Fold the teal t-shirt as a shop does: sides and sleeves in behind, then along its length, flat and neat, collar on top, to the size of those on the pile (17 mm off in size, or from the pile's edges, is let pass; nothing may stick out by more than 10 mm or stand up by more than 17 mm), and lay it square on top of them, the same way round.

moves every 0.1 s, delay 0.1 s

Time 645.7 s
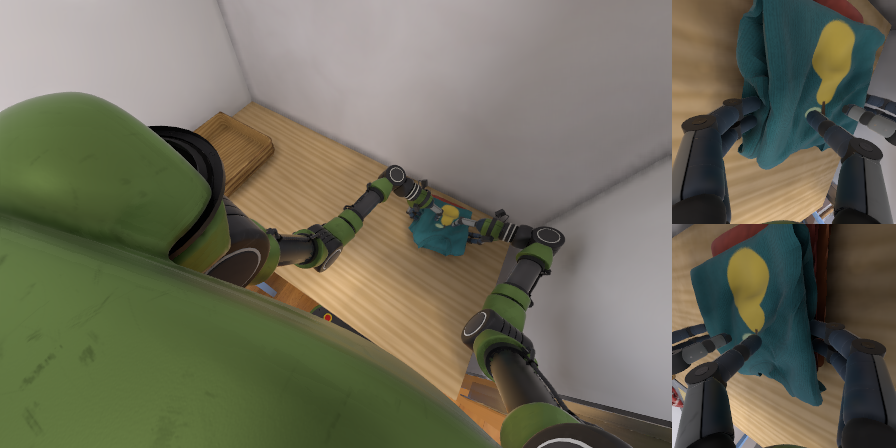C563 R618692340468586539576548456052t500466645i512533647m488538647e588643250 L589694356549586488575451457053t500534646i512467647m488462647e490647306

Lm500513499
Rm500485498 Lm500513498
R496501501m500485498 Lm500514498
Rm500484498
Rm500498500 Lm500506499
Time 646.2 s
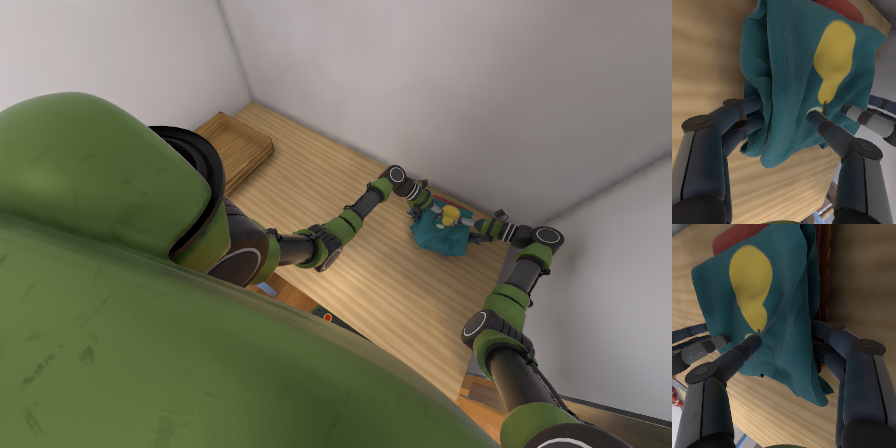C563 R617693340468586539576548457046t500466645i512533647m488526646e588643249 L589693355549586488575451457047t500534646i512467647m488473646e490647306

Rm500507501 Lm500498501
Rm500509501 Lm500496501
Lm500494501
Lm500494501
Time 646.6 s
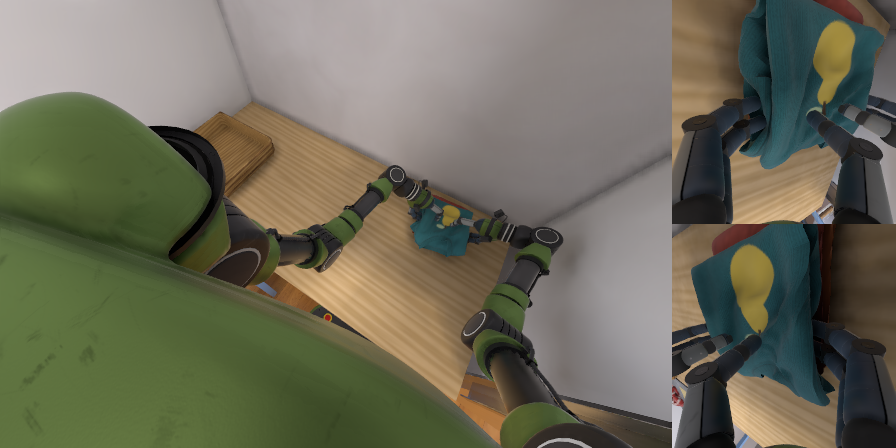C563 R617693340467586539576549457049t500466645i512533647m488531647e588643249 L589693355550586488575450457047t500534646i512467647m488473646e490647306

Lm500494501
Rm500501500 Lm500494501
Lm500493501
R500499499m500502500 L498500500
R501499498 L497500501m500492501
R504499497500500499500 L493500503m500492501
R506500496499500499500 L490501505m500491501
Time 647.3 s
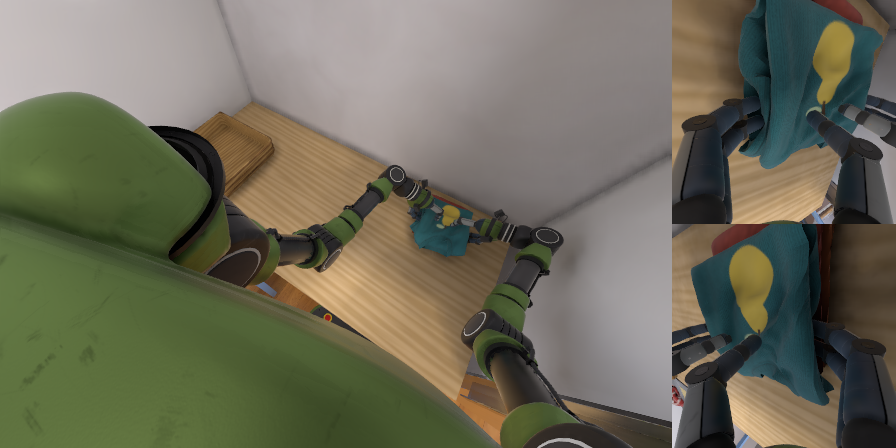C563 R617693340467586539576549457050t500466645i512533647m488533647e588643249 L589693355550586488575450457049t500534646i512467647m488470646e490647306

R508500495499500498500 L488501507500500499500
R509500495499500498500 L489500508m500499500
R510499499500501497500 L491500510501499499500m500504500
R509499503500501497500 L495501512501498499500
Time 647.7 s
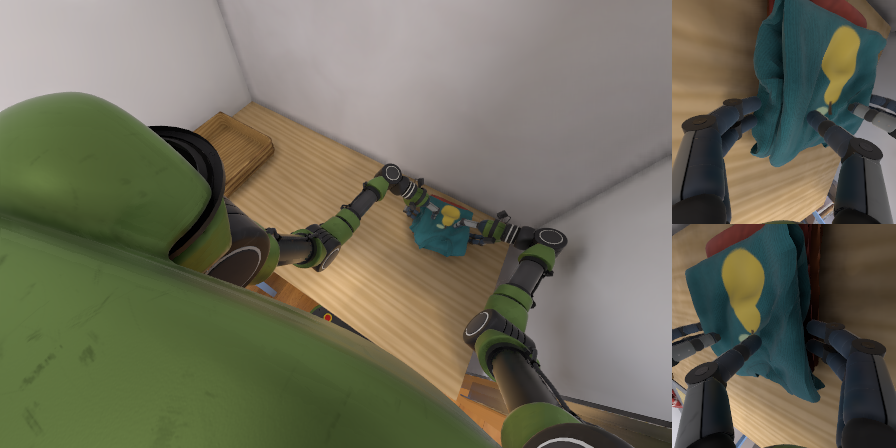C563 R620693339469587538577547456050t500466645i512533647m488533647e589643249 L586694358550585488575450457053t500534646i512467647m488462647e488648306

R508499506501501496500 L498501514502498499500
R508500508501501496500m500499500 L500500515503498498500
R507500510502502496500 L502500515503498498500
R507499511503502497500 L504500514503498498500
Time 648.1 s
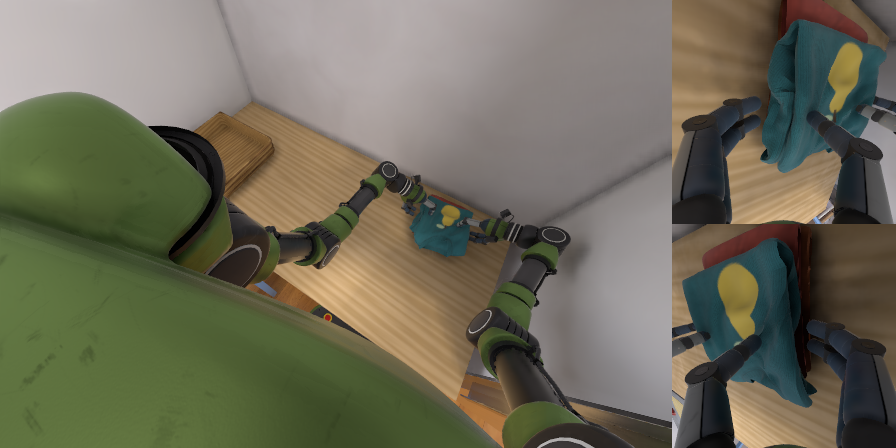C563 R623693341473588539578544456050t500466645i512533647m488533647e591641251 L585694362552585490575449457051t500534646i512467647m488466647e488647308

R505499512503502497500 L506500513503498498500
R505500513503502497500 L507500512504498498500
R504500512503502497500 L507499511504498498500
R503499511503502497500 L506499509503498499500
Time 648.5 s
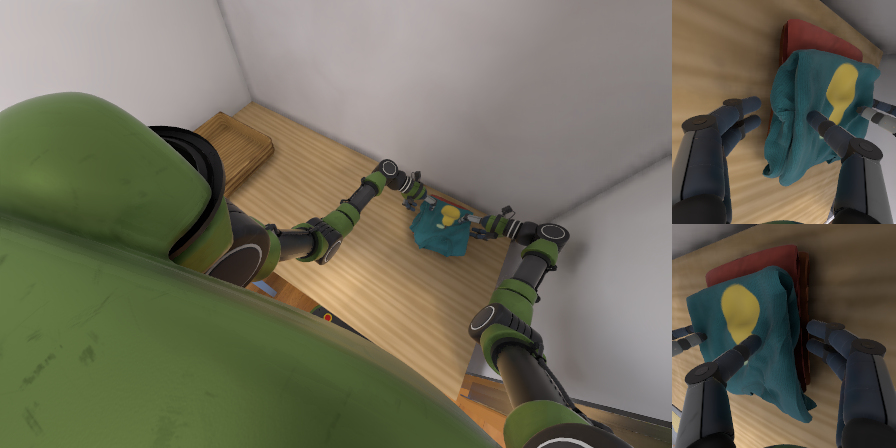C563 R626694345477588542579543455050t500466645i512533647m488533647e592640252 L587694367554584495575449457051t500534646i512467647m488466647e490645311

R502499508 L504499506502498499500
L502499503
hold
R499499500 L500499500
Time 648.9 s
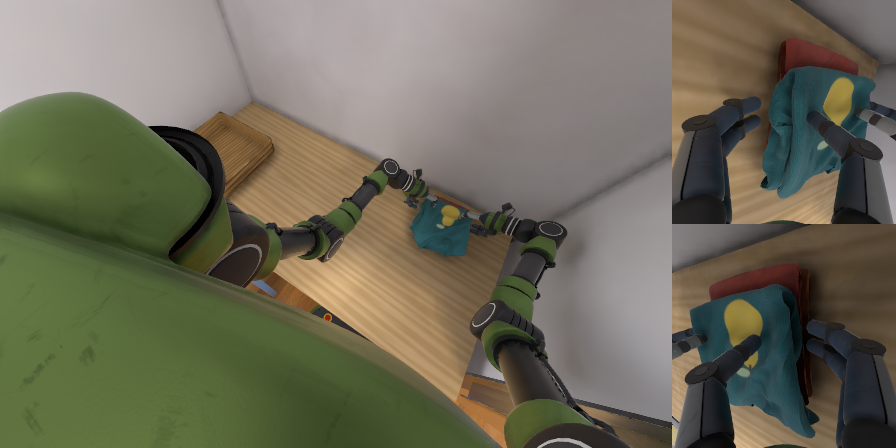C563 R627694348480587545579542455050t500466645i512533647m488533647e592639254 L589694370555583498575449458051t500534646i512467647m488466647e491644312

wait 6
R499498498
hold
hold
hold
